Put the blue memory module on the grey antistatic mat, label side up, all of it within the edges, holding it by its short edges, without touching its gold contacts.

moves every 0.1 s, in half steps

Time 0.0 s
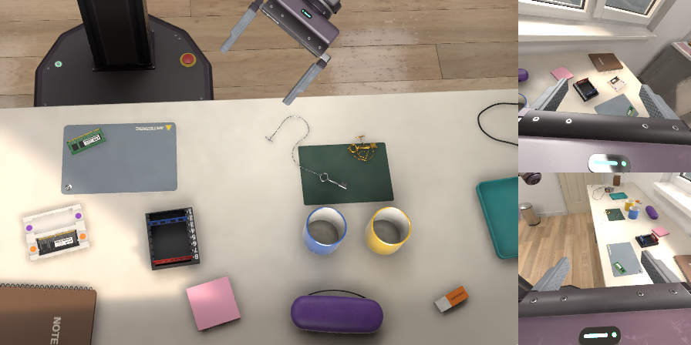C567 R397736414591540492495492400110e309733487 L513731386439538430421470553110e555740500

R499498503 L499498503
L496500499502498499500
L490504495503496497495
L479514488506492494500
L470522478510486491493
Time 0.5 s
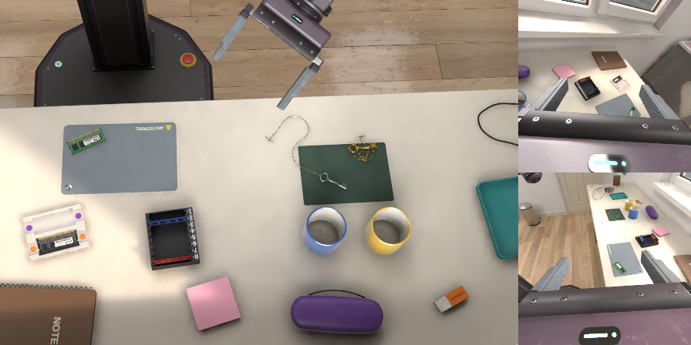C567 R397736414591540492495493400110e309733487 L511733384443542430418470549110e556739499

R499500503 L460532473512482490500
L451544469513480488500
L448554468515480487500e515470447
L448562468515478487500e491514425
L447568466515478487495e472542412
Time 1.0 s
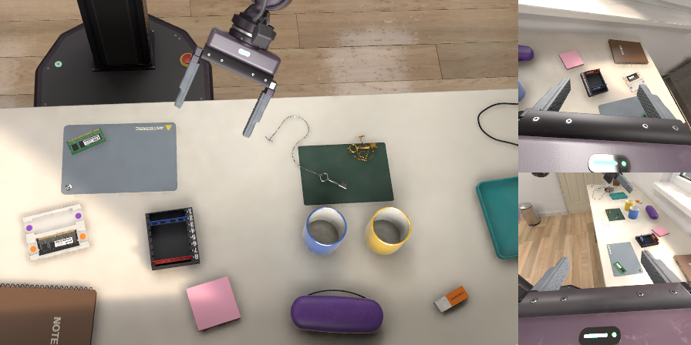C567 R397736414591540492495493400110e309733487 L496749374464559427407476527098e559733486

L443574466515478487500e458550406
L444580467517478486500e446552408
L448584468516478484500e435552414
L453586471516478484495
L461586475517478486500
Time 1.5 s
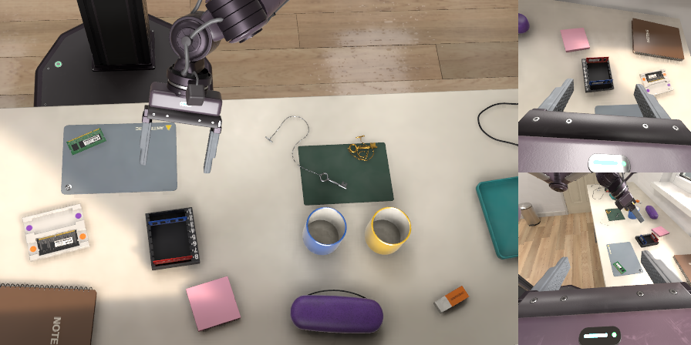C567 R397736414591540492495493400110e309733487 L482772364488573433401487503093e544747463

L469580476515478487500
L481574479513482488500
L491564484512484490495
L496550489510486493500
L499538492508488493500
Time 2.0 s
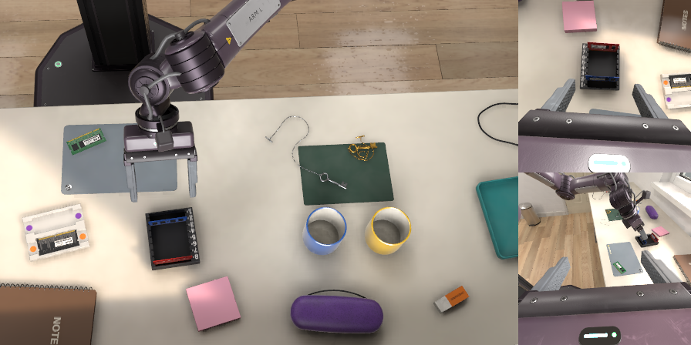C567 R397736414591540492495493400110e309733487 L478790359506581441401498486088e530752452

L503526495505492494500
L502518499503496497500
hold
L503500501500498500497
L503498501500500500497
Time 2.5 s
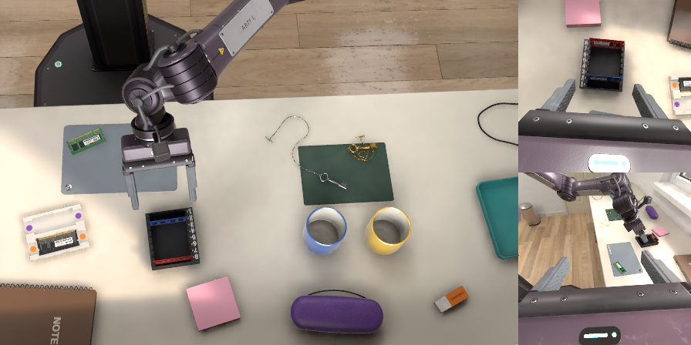C567 R397736414591540492495493400110e309733487 L478793358510582443401501483088e527753450

hold
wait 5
L503498503
hold
L501498504
L501498504
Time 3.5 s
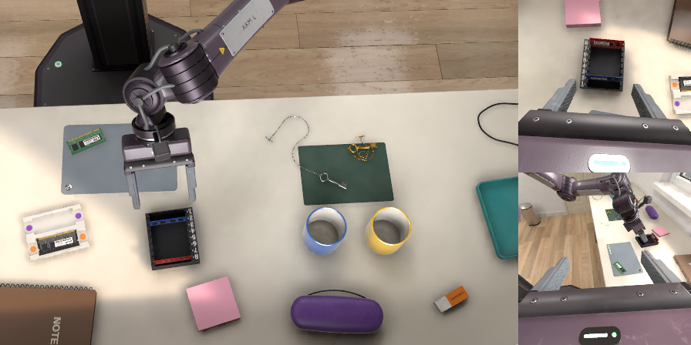C567 R397736414591540492495493400110e309733487 L478793358510582443401501483085e528753450

hold
hold
L502504499
L505512494
L505518490499498503500
L507522487
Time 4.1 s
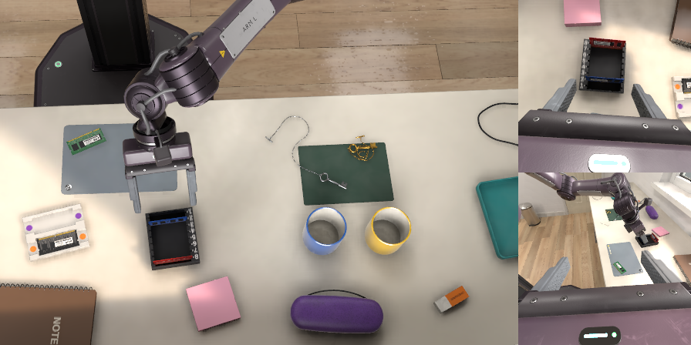C567 R397736414591540492495493400110e309733487 L479795357510582444401500483085e529752450

L505524490
L504522492
L501516496
L501510497
L502504499
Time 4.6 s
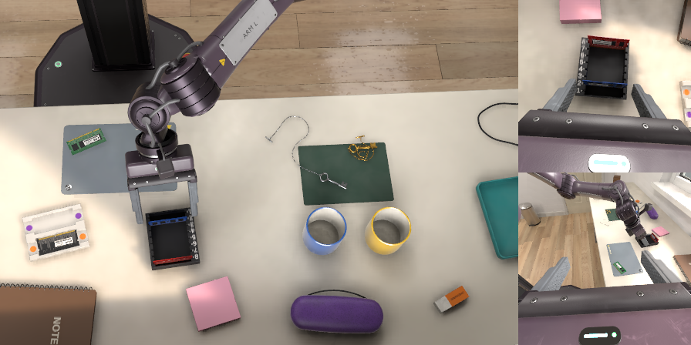C567 R397736414591540492495493400110e309733487 L479801354510582443402499482085e530751450

hold
hold
L501500502500500500480
hold
L501498502
hold
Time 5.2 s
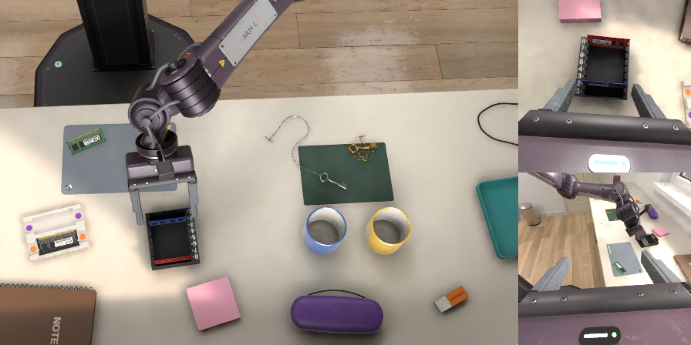C567 R397736414591540492495493400110e309733487 L479802354510582443402500482078e529751450

hold
hold
L503498503500500500497
hold
hold
L501498502
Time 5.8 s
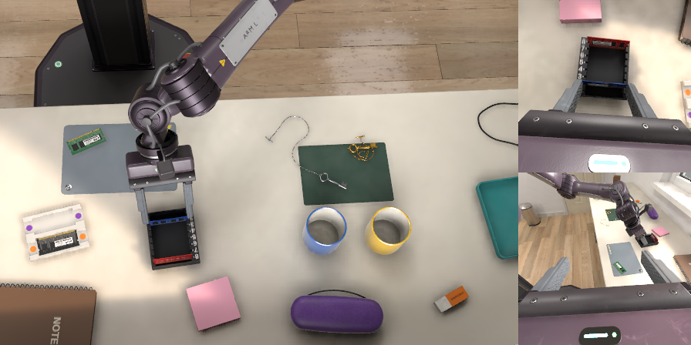C567 R397736414591540492495493400110e309733487 L479802354510582443402500482067e530751450

L501492502
L501484502
L502474499
L500468500499500503500
L495464506497492509500
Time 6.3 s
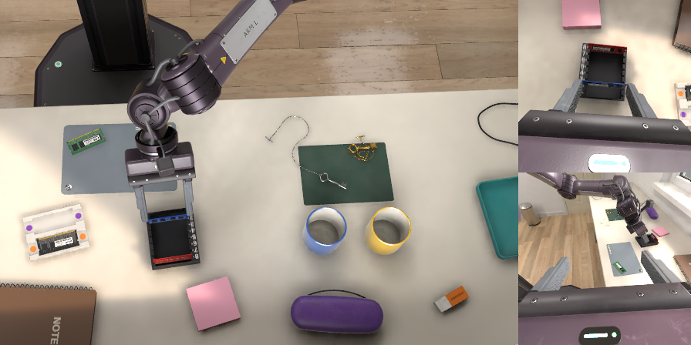C567 R397736414591540492495493400110e309733487 L479798354510582443402499482067e529751449

L494462514495484518500
L490466522493476532500e492528528
L486472528492468540500
L483478533492462549500
L483482533494460554500
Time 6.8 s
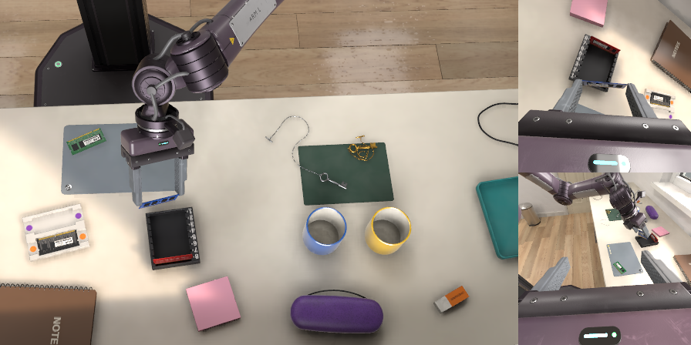C567 R397736414591540492495493400110e309733487 L476789359500580440412472463067e527758458

L483488533498462555500
L481492533500464554500
L482494535505464555500
L484496535507464556500
L483498533511466555500
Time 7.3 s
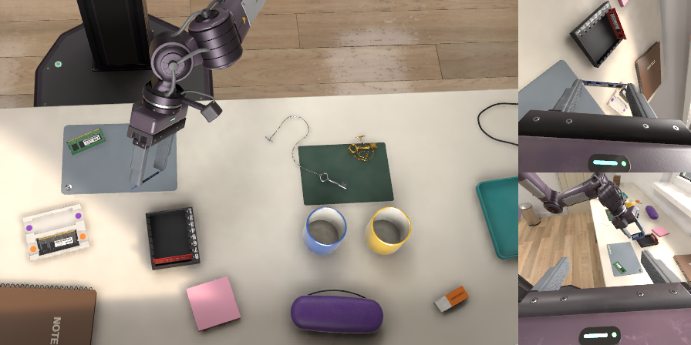C567 R397736414591540492495493400110e309733487 L470786369479575437462434435067e523767473

L485502532516468556500e458530545
L486504534517468555500e454528540
L487508533521468554500e458522534
L487510531525470553500
L489514531529472552500
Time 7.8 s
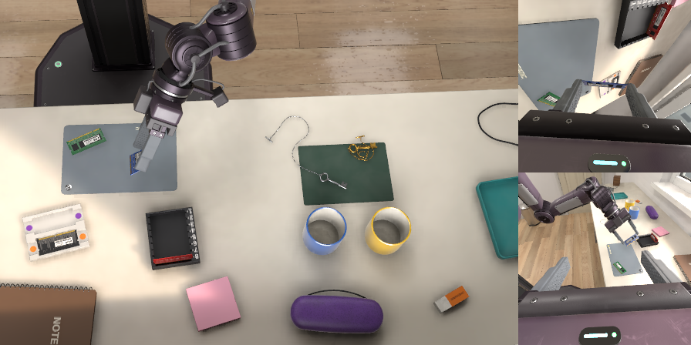C567 R397736414591540492495493400110e309733487 L466788377460570441519444420067e512774483

L491520530533472550500
L490526528535472550500e500502515
L491530526533476544500e530492514
L496534522530480537500e522494510
L497536516526484530500e500500506
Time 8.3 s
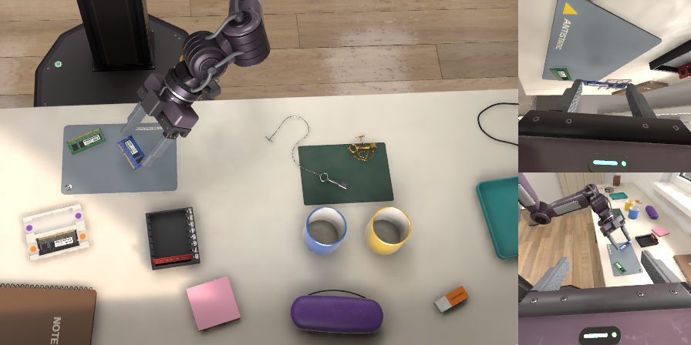C567 R397736414591540492495493400110e309733487 L463795384444566450554483417067e512774488

L497536511519490521500
L498528507510496512500
L499518504503498503500
L503508501
L503502501
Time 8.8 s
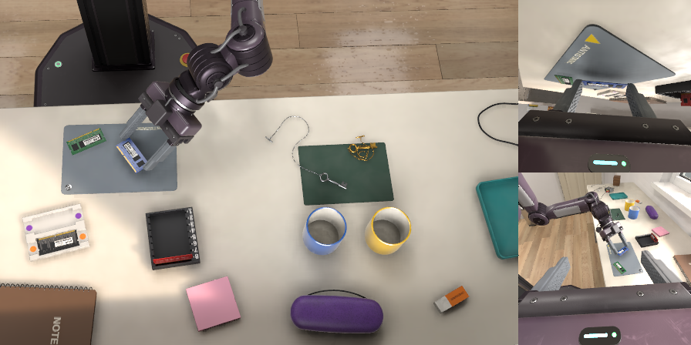C567 R397736414591540492495493400110e309733487 L463803385439564454561501421067e511775490

hold
hold
L501502504
L501506504
L501508502
L501510502
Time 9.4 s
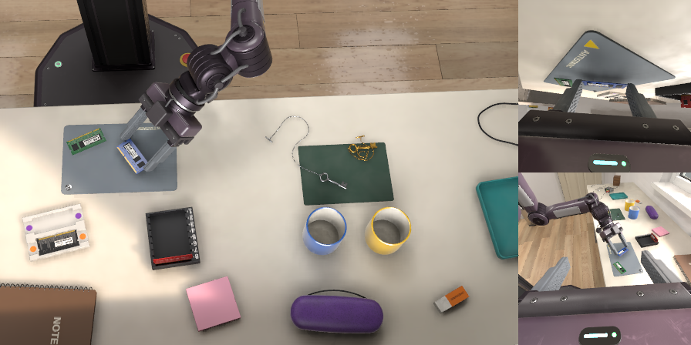C567 R397736414591540492495493400110e309733487 L463804386439564454561500420067e511775490

L503508501
L503504501
hold
L501502502
hold
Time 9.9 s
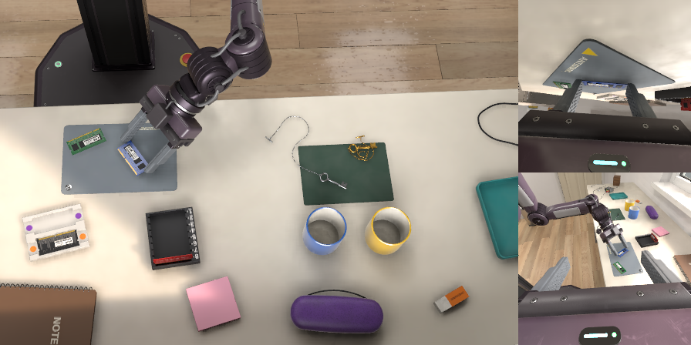C567 R397736414591540492495493400110e309733487 L463805385439564454561500420067e511775490

L501502504
hold
L501504504
hold
L501506502
hold
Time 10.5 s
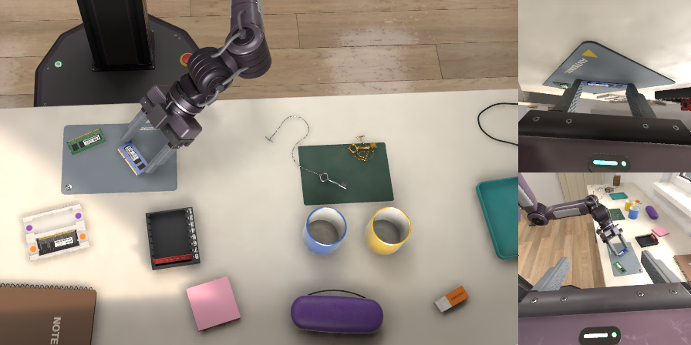C567 R397736414591540492495492400110e309733487 L463806385439564453561500421067e511775491

L501500502
hold
hold
hold
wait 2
L501500504500500500513
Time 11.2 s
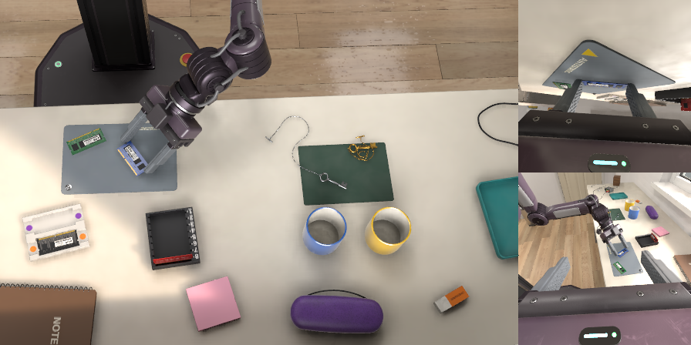C567 R397736414591540492495493400110e309733487 L463806385439564454561500421067e511775491

hold
hold
hold
hold
hold
L503496501
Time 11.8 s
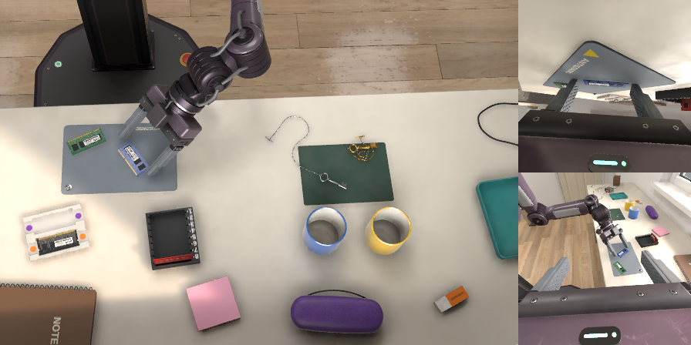C567 R397736414591540492495493400110e309733487 L463806386439564454561500420080e511775491

L503486501
L505470503500500500507
L511454507e527490487
L517438514500500500515e557480488
L527424519e585464490
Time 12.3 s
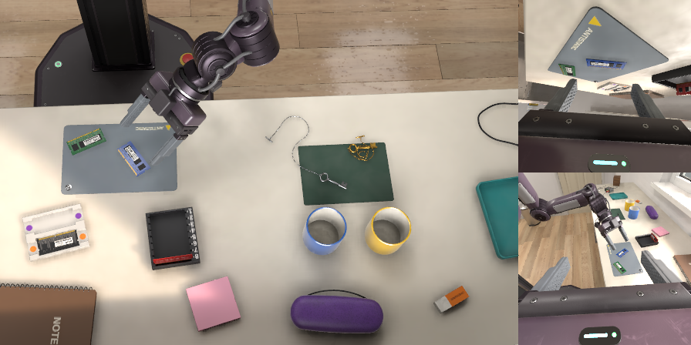C567 R397736414591540492495493400110e309733487 L465794387440565454561500421090e517773489

L533422525501500502520e594452493
L534430527e589448497
L526444523500502500507e571452499
L517462515e546464500
L511478509e528478502
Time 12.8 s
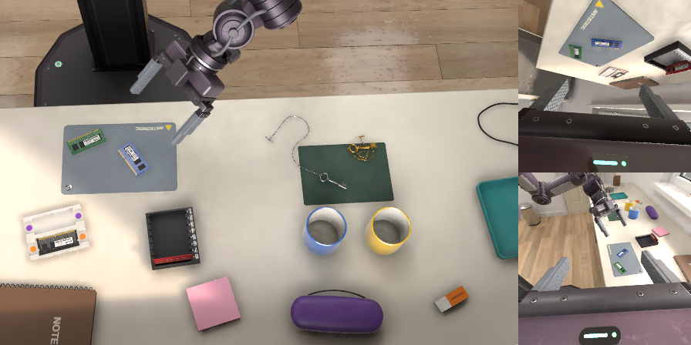C567 R397736414591540492495492400110e309732487 L473779393439565454561500420110e538760489

L504490507
hold
hold
hold
hold
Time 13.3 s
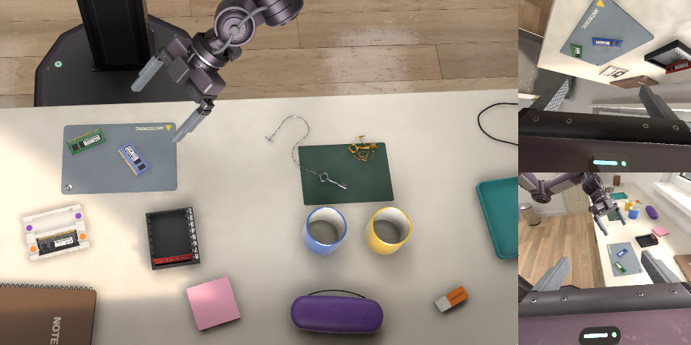C567 R397736414591540492495493400110e309733487 L473778393439565454560500420110e540759489

hold
hold
hold
hold
hold
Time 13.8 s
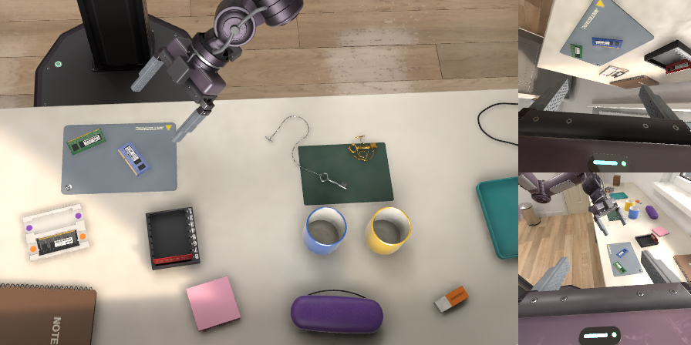C567 R397736414591540492495493400110e309733487 L473778393439565454560500420110e540759489

done
